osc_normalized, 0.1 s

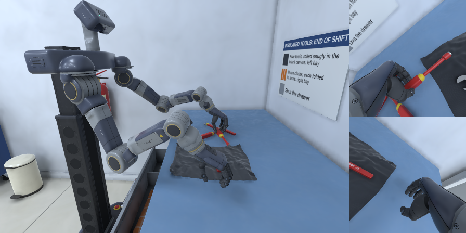R 563 -322 892, 0 7 -100, 100 0 0, 36, tips 15 21 124, 21 72 125, 4 72 125, -13 72 122, -27 75 109. L 639 121 887, 0 -2 -100, -100 -6 0, 19, tips 15 -26 125, 21 -61 125, 4 -58 125, -12 -56 122, -27 -56 109. Base. Camera 504 -864 1282, -11 95 -30, 99 11 -4

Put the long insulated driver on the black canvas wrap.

[0.000, 0.000, 0.000, 0.000, 0.000, 0.000, 0.24, 0.000, 0.000, 0.000, 0.000, 0.000, 0.000, 0.000, 0.000, 0.000, 0.000, 0.000, 0.000, 0.000, 0.000, 0.000, 0.008, -0.121, -0.003, -0.002, 0.008, -0.040, 0.92, 0.000, 0.000, 0.000, 0.000, 0.000, 0.000, 0.000, 0.000, 0.000, 0.000, 0.000, 0.000, 0.000, 0.000, 0.000, 0.000, 0.000, 0.000]
